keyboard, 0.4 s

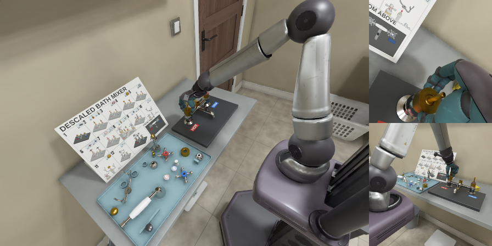R -32 580 671, 0 100 0, -72 0 70, 33, tips 14 22 124, 24 71 126, 5 70 125, -10 43 56, -22 42 51. Base. Camera 1504, -6 71 71, 100 9 0

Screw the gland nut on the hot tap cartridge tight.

> r1 w1 e4 x15
